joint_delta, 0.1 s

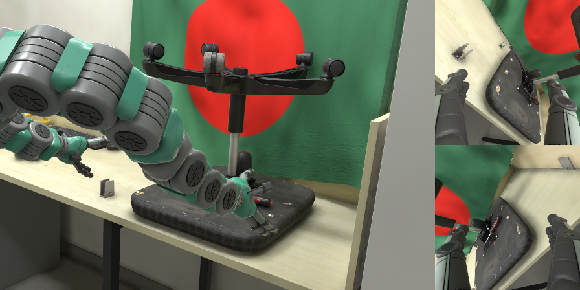R joints 40 11 27 29 110 9 -39, 630 -641 187, 92 -17 -35, -38 -51 -77, 126, tips 0 -76 145, 12 74 147, -12 74 147. L joints -42 11 28 31 8 -20 96, 725 -113 187, 91 -25 -34, 11 -63 77, 126, tips 0 76 146, 12 -74 147, -12 -74 147. Camera -406 -931 591, 90 36 -25, 39 -92 7

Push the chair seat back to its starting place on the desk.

done
